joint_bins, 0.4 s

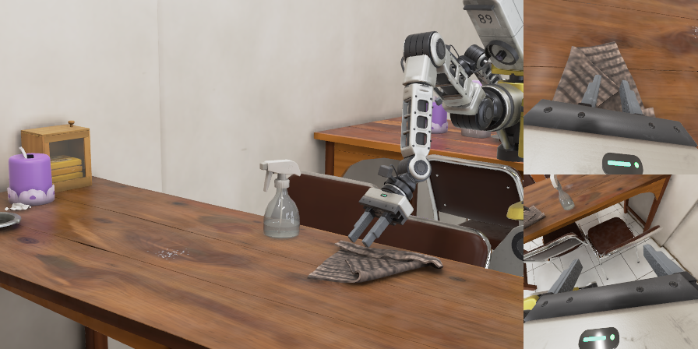R joints 77 42 -46 139 -97 70 23, 330 -7 284, 34 76 -55, 93 -34 10, 110. L joints 0 128 -102 108 -36 -35 26, 14 739 62, 13 75 -64, 98 -17 0, 34. Torso joints 305. Camera -1032 2164 583, 67 -71 -21, -73 -69 0

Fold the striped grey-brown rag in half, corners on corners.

128 128 128 128 128 128 128 255 128 121 128 124 131 126 126 80 128
